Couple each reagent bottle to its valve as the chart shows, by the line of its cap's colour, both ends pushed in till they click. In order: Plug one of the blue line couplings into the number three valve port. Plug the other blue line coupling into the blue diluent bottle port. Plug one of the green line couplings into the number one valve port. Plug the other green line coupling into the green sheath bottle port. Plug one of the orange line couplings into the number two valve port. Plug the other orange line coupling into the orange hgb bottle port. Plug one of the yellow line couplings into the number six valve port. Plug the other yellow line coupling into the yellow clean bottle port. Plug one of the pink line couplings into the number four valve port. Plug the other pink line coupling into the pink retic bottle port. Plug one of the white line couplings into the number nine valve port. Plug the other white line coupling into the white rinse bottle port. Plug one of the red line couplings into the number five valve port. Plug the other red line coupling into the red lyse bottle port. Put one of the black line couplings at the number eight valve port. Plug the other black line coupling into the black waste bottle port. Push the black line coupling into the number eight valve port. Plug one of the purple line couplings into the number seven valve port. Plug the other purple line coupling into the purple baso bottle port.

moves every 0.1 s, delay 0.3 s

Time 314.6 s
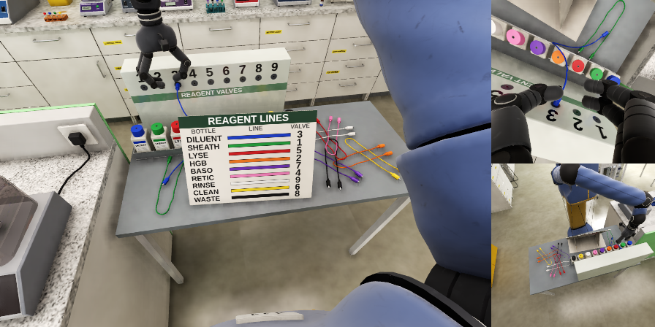C550 R438605423502600496414499448030t500473659i515526660m485526660e529489370

R476504471497468498500e468494485
R479504471497468498500e468495485
R480505472497469498500
R482504472497469497500e470499486
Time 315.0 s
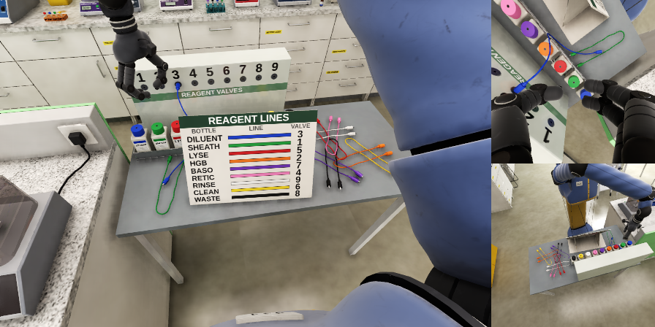C550 R427606410506600496448500415030t500473659i515526660m485526660e517483364

R484502473497468496500e472504489
R485502473497468496500e475508492
R488503474498468497500e478504491
R493503475498468498500e487503495
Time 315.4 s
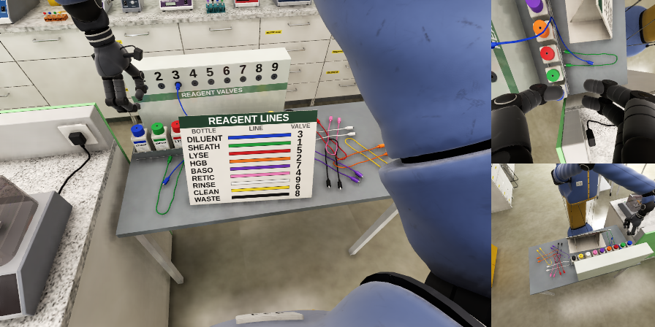C550 R418608397514599496501496400030t500473659i515526660m485526660e501480356

R498504477499469499500e495500497
R503507479499469500500e503494497
R508513482498471502500e510493501
R512521485497474503500
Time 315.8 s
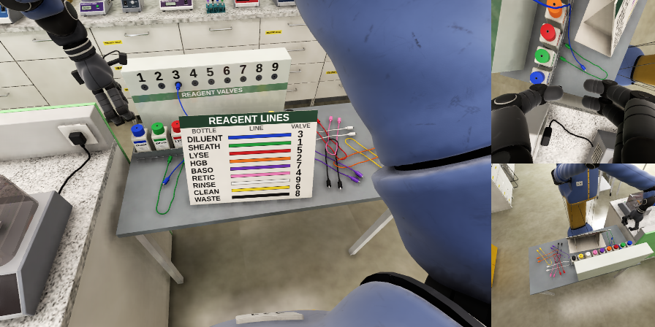C550 R414610387518598500543493410030t500473659i515526660m485526660e497480353

R515530489497478504500
R517539492496482505500
R519545494495484506500
R520547495495485506500e522524524
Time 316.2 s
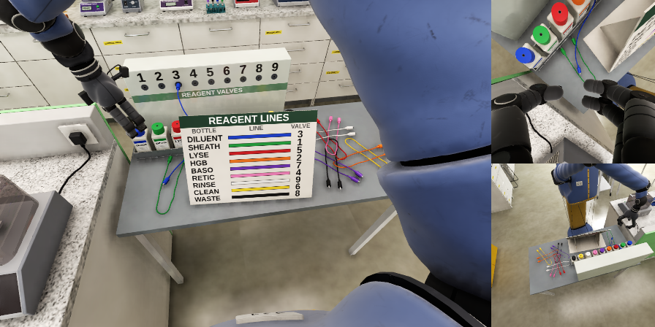C550 R419620380513599505580493440030t500473659i515526660m485526660e502479355

R520548494496486505500
R518546494496487504500e520537527
R513544495497489504500e521545529
R509541497498493503500e513542523
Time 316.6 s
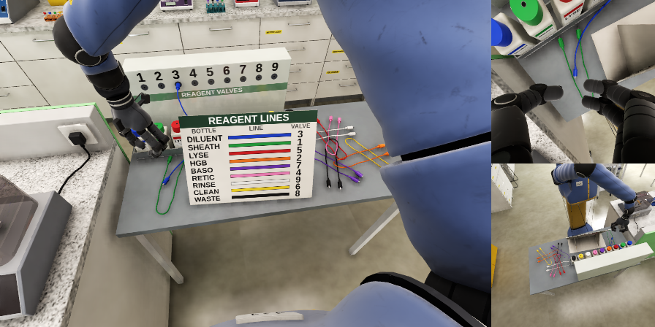C550 R426638378505600501591496459030t500473659i515526660m485526660e509486362

R505536497499496501500e510542520
R501530497e505538515
R500522498500500500500
R500513498
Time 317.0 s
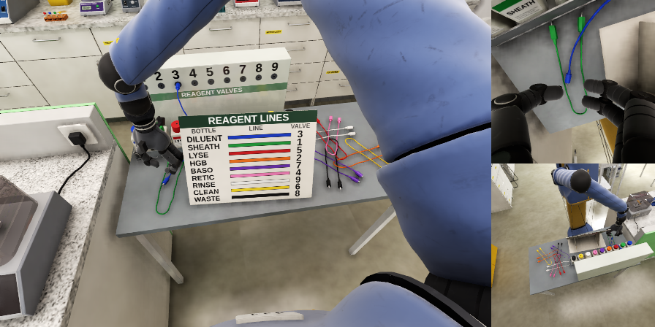C550 R431658376501600497596498473030t500473659i515526660m485526660e517502373

R500506498
hold
hold
hold
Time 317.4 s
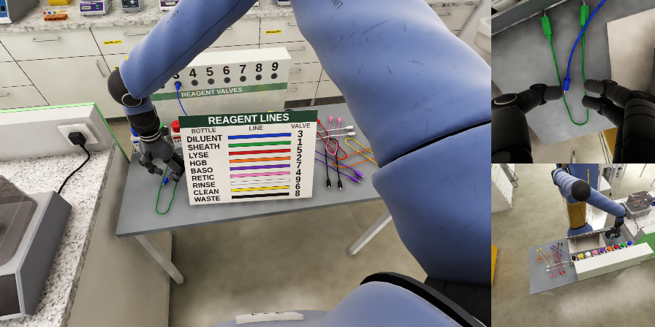C550 R432667376501600496596498473030t500473659i515526660m485526660e518513377

R498502500501501500500
R496505502501502500500
R494508503502503500500
R494511504503503501500
R495513503502502501500
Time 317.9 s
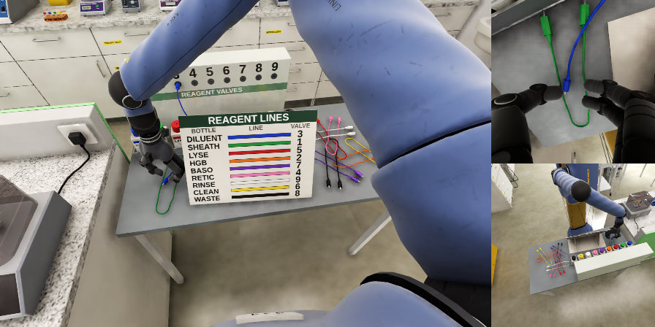C550 R431669376501600497596499472030t500473659i515526660m485526660e517515377

R497513500501501500500
R499511499501501500500
R499508499
R499504499
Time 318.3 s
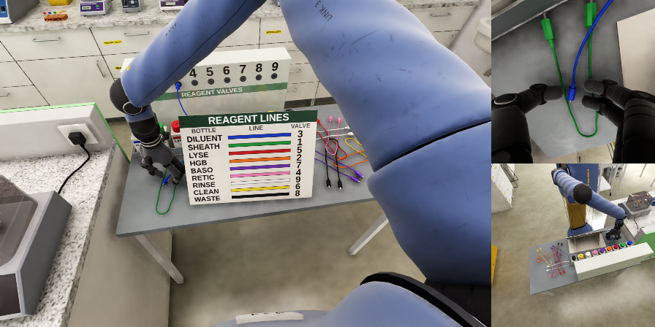C550 R429674378500600499595500469030t500473659i515526660m485526660e515518378

R500504499
hold
hold
R501501499t500499501m500499499
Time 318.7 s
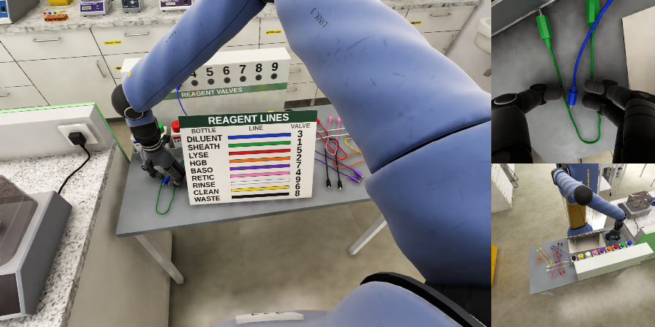C550 R429677378500600500595500468030t500473658i515526660m485526660e514521378

R503499498t500503499i500497499m500496498
Rt500507497i500494498m500492497
Rt500511496i500491497m500490497
Rt500510496m500492497
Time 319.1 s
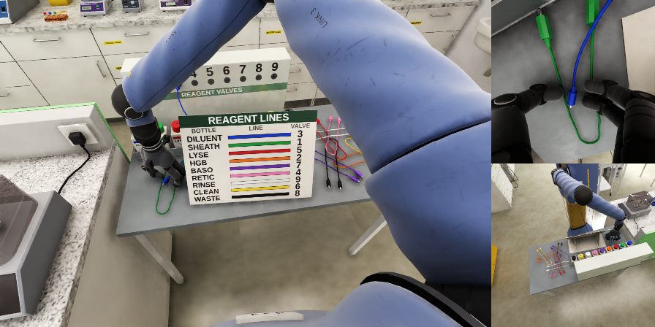C550 R429677378500600501595500468030t500473658i515525659m485525660e514521378

Rt500507498i500493498m500494498
Rt500496504i500501503m500501503
Rt500493505i500499504m500504504
Ri500499503m500504503
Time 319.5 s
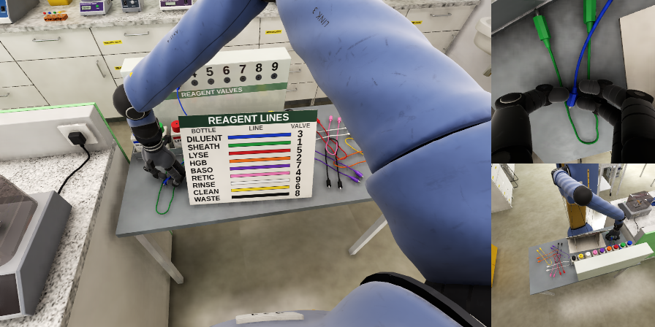C550 R430677378500600500595500468010t500484654i515516657m485516657e515521378

Ri500496501
Ri500495500
Ri500495500
Ri500495500
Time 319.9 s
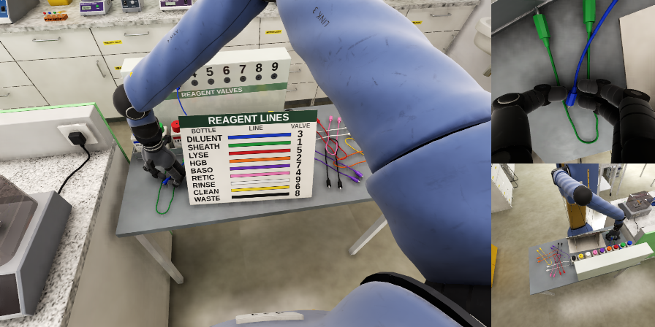C550 R430677378500600500595500468016t500479658i515516660m485519660e515521378

Ri500495500
Ri500495500
Ri500495500
Ri500495500
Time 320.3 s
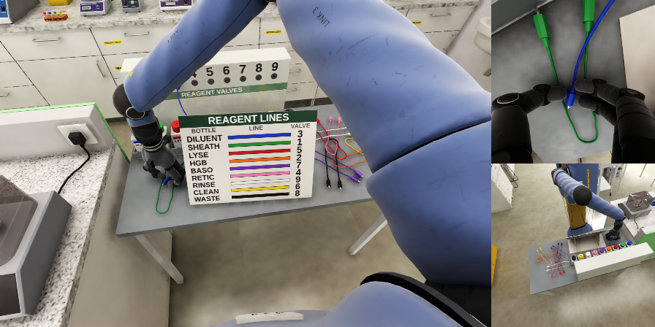C550 R430677378500600500595500468014t500478658i515510660m485520660e515521378

Rt500502500i500499499m500499499
R499498499t500507498i500496497m500495498
R499496499t500512495i500493495m500491496
R500493499
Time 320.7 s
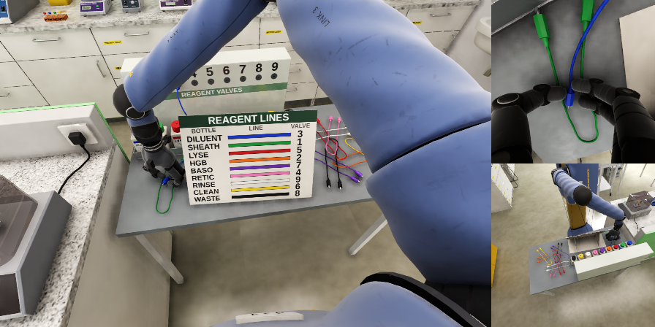C550 R430676378500600500595500468012t500478658i515506660m485519660e515521378

R500490499t500505499i500496499m500495499
R500488499t500506498i500495499m500495499
R500489499t500507497i500494498m500494498e499493498
R499492499t500508496i500493497m500493498
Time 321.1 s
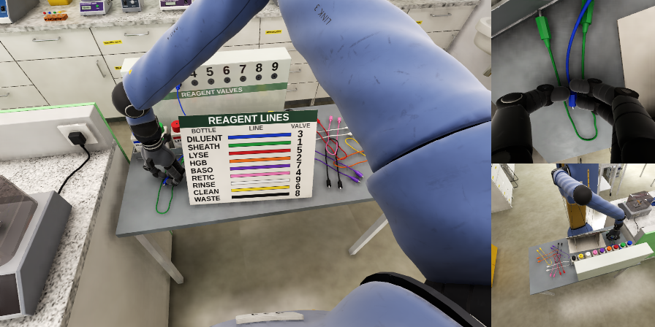C550 R430675378500600500595500468004t500483657i515504658m485515658e515520378

R499495499t500509495m500493497
R499497500i500492496m500493497
Rt500510495m500492497
hold
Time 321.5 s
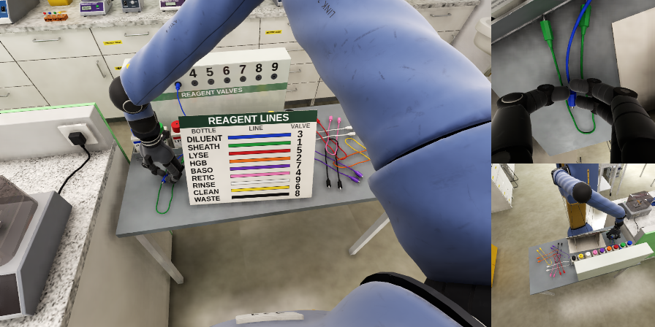C550 R430671378500600500595500468003t500484658i515503659m485514659e516517377

Rt500511495
Rt500511494m500491496
R499499500t500512493i500492495
R498500503m500490495
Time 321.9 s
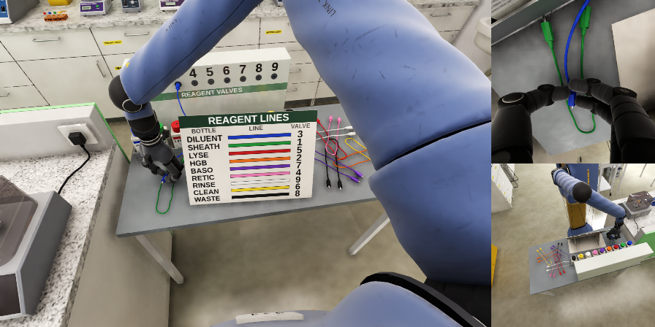C550 R430671378500600500595500468002t500484659i515502660m485514660e516516377

R496502506
R494503509
R493504510
R494505509
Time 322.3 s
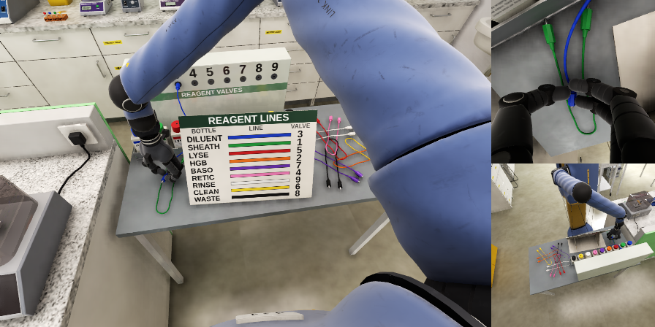C550 R429671380500600500595500468001t500484659i515502660m485514660e515517377

R496507506
R497508503e502518505
R499506501e505519506
R500505500e505516505
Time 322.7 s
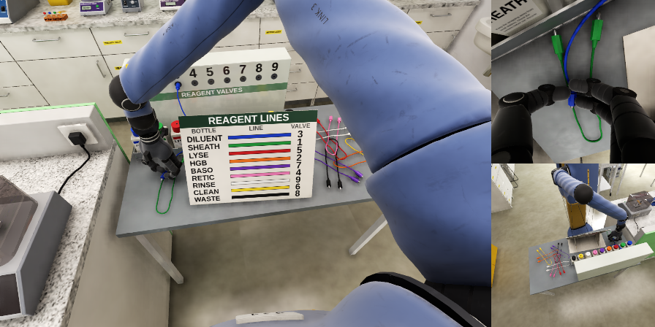C550 R427674384500600500595500468001t500484659i515502660m485514660e514519377

Rt500513492i500491494m500490495
hold
hold
Ri500492495
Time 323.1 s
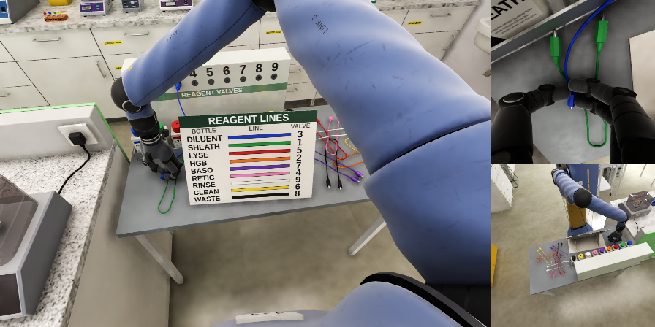C550 R427676385500600500595500468000t500484659i515502659m485513659e515526380

Rt500507495i500499498m500495498
Rt500497498i500513500m500505499
Rt500489501i500518501m500512501
Rt500487502i500523501m500513501
Rt500490501i500516501
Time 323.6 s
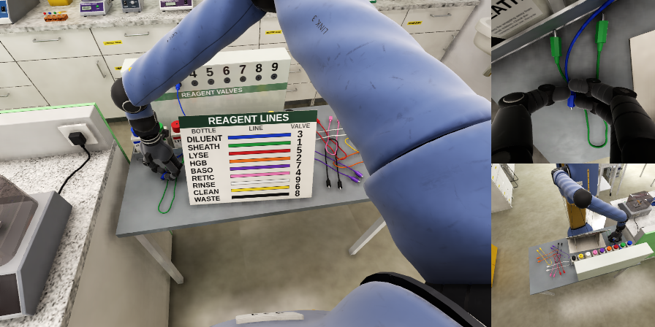C550 R427676385500600500595500468001t500484659i515503659m485513659e515526380

Ri500508501m500507502
Rt500500499m500505502
hold
Rm500504502
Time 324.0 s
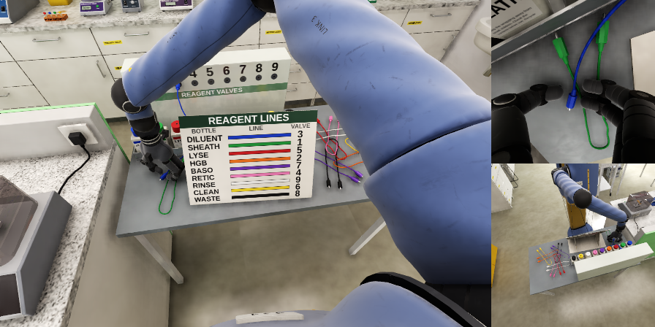C550 R427677385500600500595500468029t500473660i515525660m485524659e515526379

Rm500504502
hold
hold
hold
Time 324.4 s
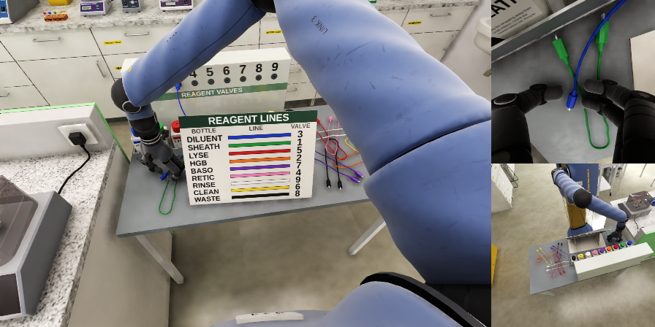C550 R427677385500600500595500468030t500473659i515526660m485525659e515526379

hold
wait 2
R500498499m500504503
R500495499
R499491499m500503502
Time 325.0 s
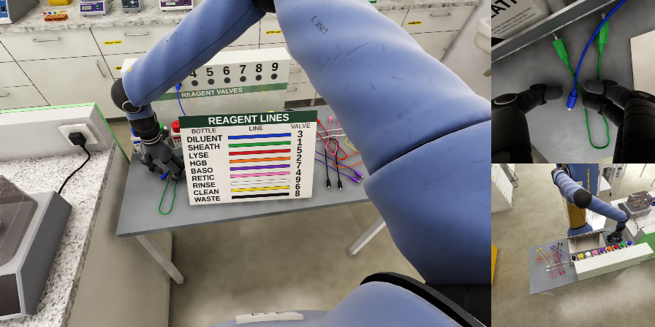C550 R427677385500600500595500468030t500473659i515526660m485526659e515526379

R499486499m500499500
R500484499m500497499
R500485499m500497498
R499489499
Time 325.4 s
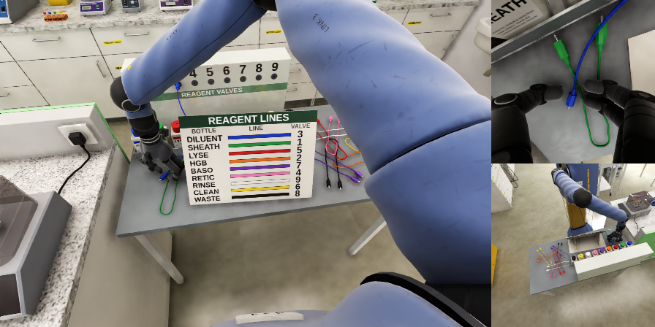C550 R427675385500600500595500468032t500473659i515526660m485529662e516524379

R499493499
hold
hold
hold
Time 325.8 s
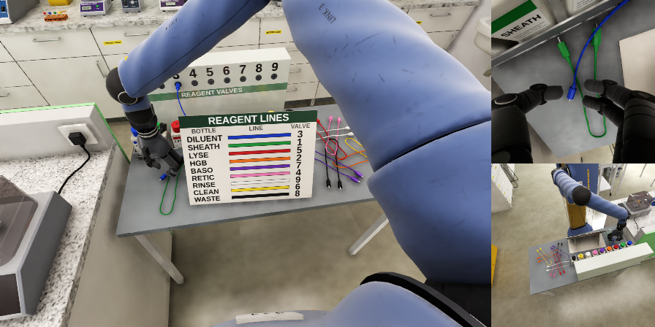C550 R427669385500600500595500468030t500473659i515526660m485526660e517520379

R499501498500502500500
R499503496500504500500
R499507495500505500500
R499511495500506500500
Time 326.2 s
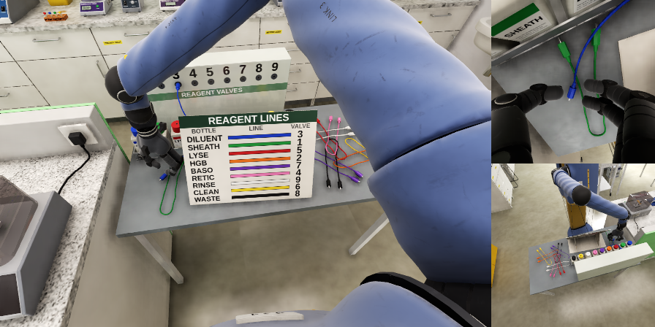C550 R427669385500600500594500467030t500473659i515526660m485526660e517521379

R499512496
R499511498
R499509499500501500500
R500507498
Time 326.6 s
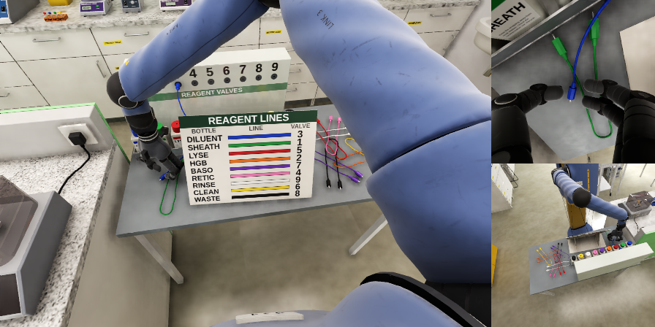C550 R427673383500600500592500460030t500473659i515526660m485526660e517525380

R500504499
R499502499
R499501499m500500501
hold
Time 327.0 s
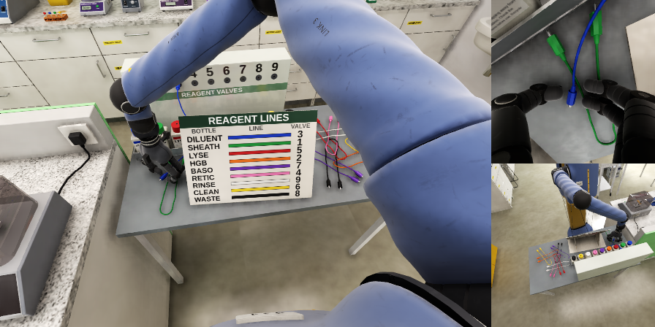C550 R427677383500600499591500460030t500473659i515526660m485526659e516528380

Rm500500502
hold
Rt500504500i500495500m500497502
R500500498t500505500m500496501
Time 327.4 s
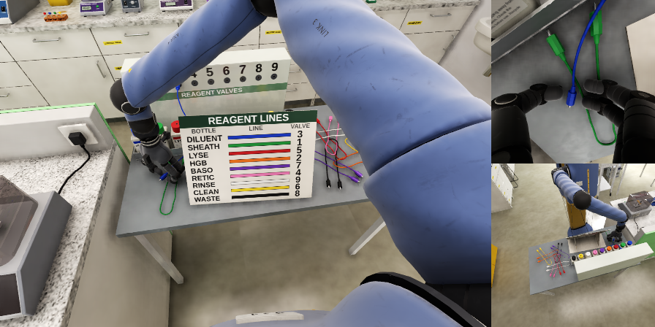C550 R427677383500600499591500460030t500473659i515526660m485526659e516528380

R502499498i500494500m500501501
Rt500503500i500494500
Rt500503500i500495500
Ri500494500
Rt500503500i500494500
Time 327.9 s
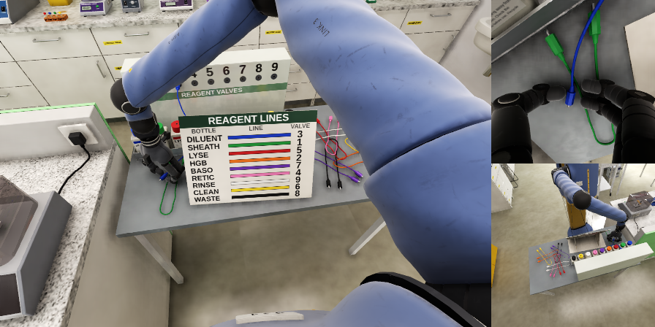C550 R427677383500600499591500460022t500477659i515521660m485523659e516528380

Rt500504500i500494500
Ri500494500
Rt500504499i500494499
Rt500504499i500494499
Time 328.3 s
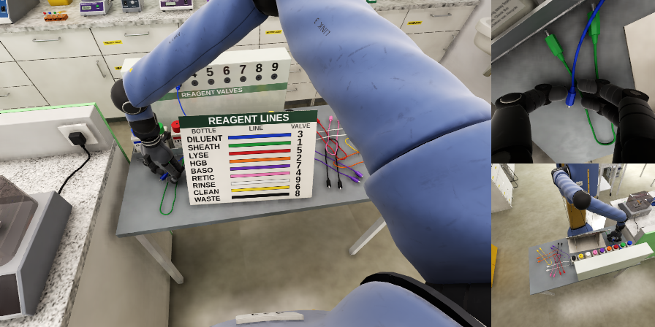C550 R427677383500600500591500459017t500480659i515515661m485524659e517528380

Rt500501498i500498498m500499500
Rt500503497i500496497m500496499
Rt500503498m500495500
Rt500504498i500496498m500495499
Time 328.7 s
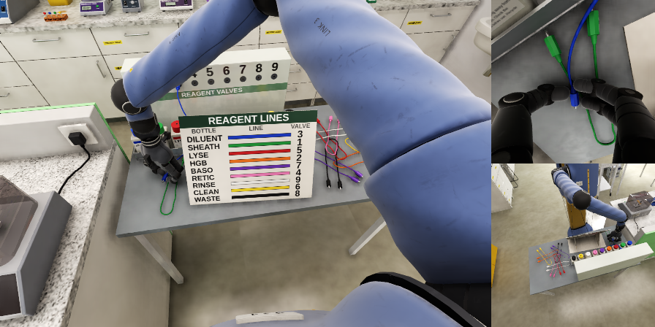C550 R427677383500600500591500459009t500485658i515508660m485524659e517528380

Rt500505498i500496499m500495499
Rt500505498i500496499
Rt500506497i500495498m500495498
Rt500507497i500495498m500495499
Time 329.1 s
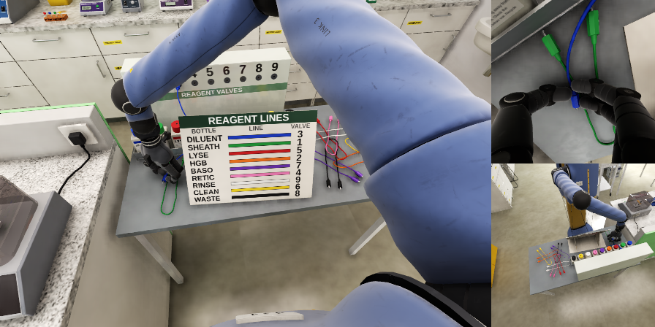C550 R427677383500600500591500460004t500487657i515505658m485521659e517528380

R499497498i500495498m500494499
R499495498t500508496i500494497
R500492499m500493497
R500490499t500509495i500493497m500493497
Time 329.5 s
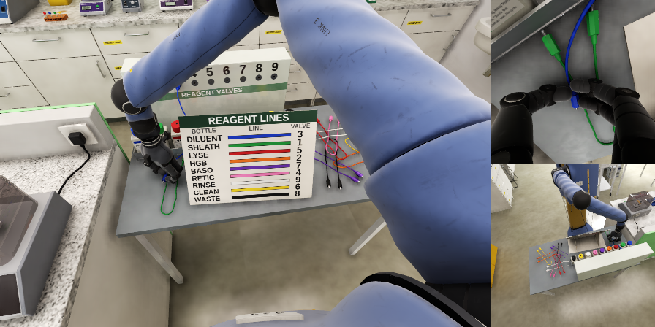C550 R427677383500600500591500460002t500487657i515504658m485520658e517528380

R499489499
R499489499
R500491499t500510494i500493496m500492497
R500494499i500492496e497495498
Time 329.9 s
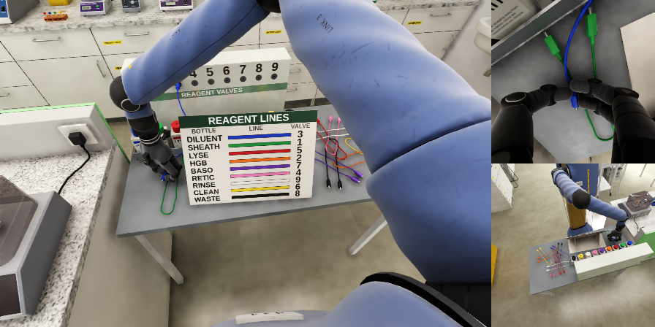C550 R427673383500600500591500459001t500488658i515504659m485519659e518525380

Re496497498
Rt500511493m500491496
Ri500491495
hold
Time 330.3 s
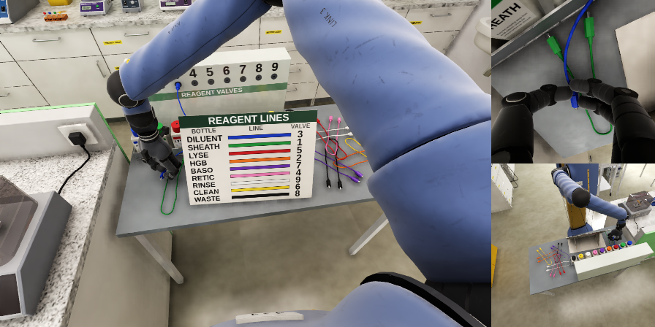C550 R427671382500600500591500459001t500488659i515504659m485519659e518523379

Rt500512493
R499500499m500491496
R499502499t500512492
R499506499m500490496
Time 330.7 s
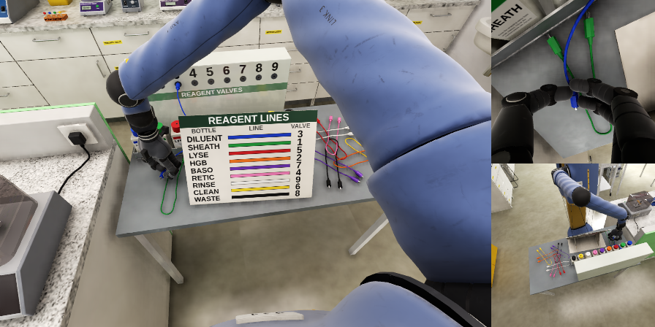C550 R427670383500600500591500460001t500488659i515503660m485519659e518522379

R500508499t500512492i500490494
R500509499
R499508499
R499506499
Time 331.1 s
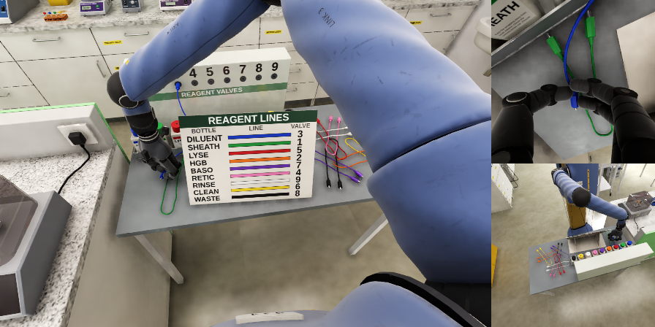C550 R427673383500600500591500459000t500488659i515504660m485518659e517524380

R500503498
R500501498
hold
hold
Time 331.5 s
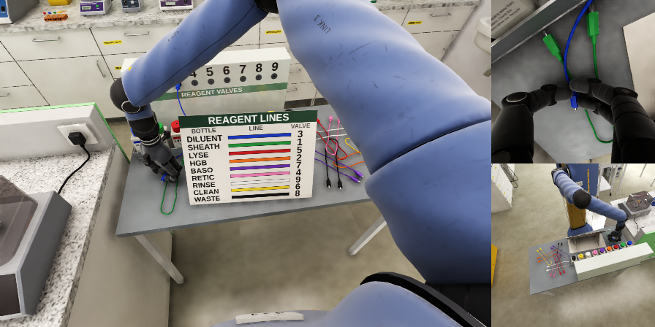C550 R427676383500600500591500460000t500488659i515504660m485518659e516526380

Rt500511493i500492495m500492496
Rt500501497i500503498m500498498
Rt500490499i500515500m500505500
Rt500485501i500517500m500507501
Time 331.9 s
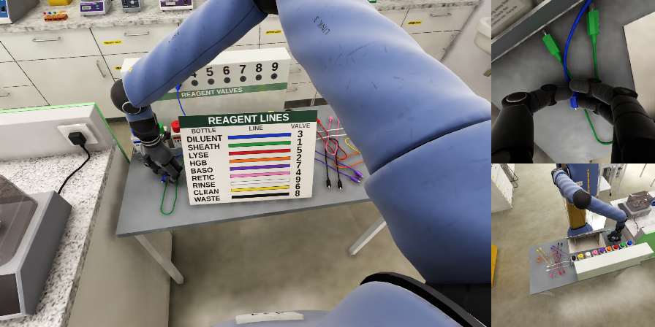C550 R427676383500600500591500460000t500488659i515503660m485518659e516527380

Rt500484502i500520501m500508501
Rt500492501i500512501m500505501
Rm500504501
Rm500503501
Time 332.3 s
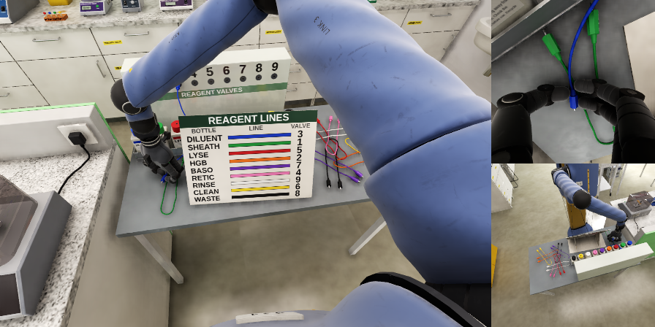C550 R427676382500600500591500460014t500481658i515514659m485521659e516527380

Rt500501499
hold
Rm500502502
hold
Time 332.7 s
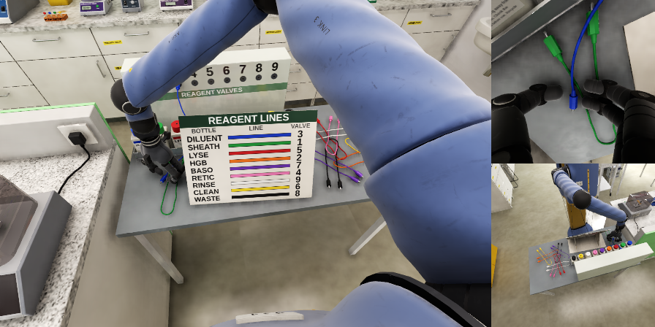C550 R427676383500600500591500459030t500472659i515525660m485525659e516527380

hold
hold
hold
hold
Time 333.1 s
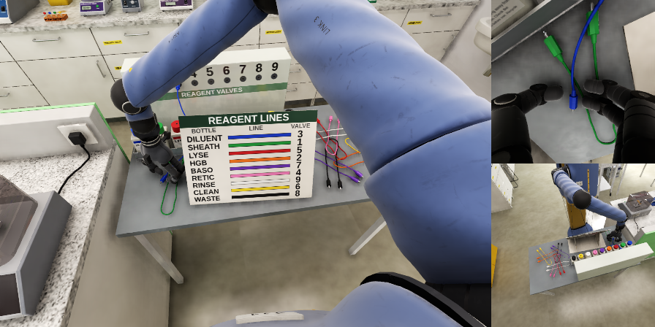C550 R427676383500600500591500459030t500473658i515526660m485525660e516527380

R499499499
R499497499
R500493499m500503501
R500488499m500501500
R499485499m500499499
R499484499
R499486499
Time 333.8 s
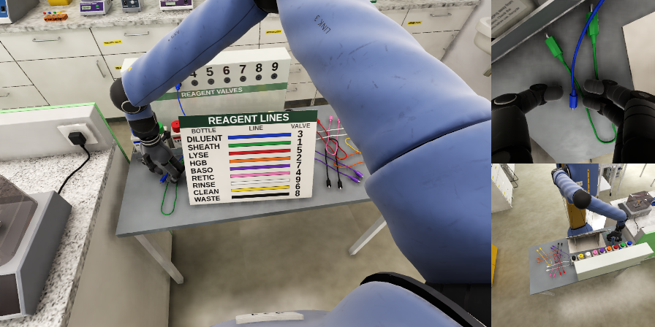C550 R427675382500600500591500459031t500473658i515526660m485527661e517526380

R499491499
R500495499
hold
hold
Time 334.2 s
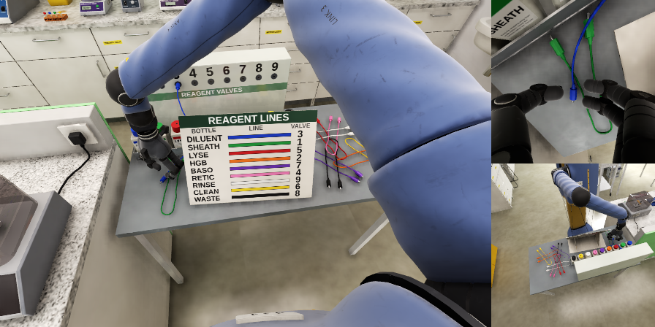C550 R427669383500600500591500460030t500473658i515526660m485526660e518522379

R499499499
hold
R499500498500499500500
R499502497500496500500
R499505496500493499500
R499509495501491499500
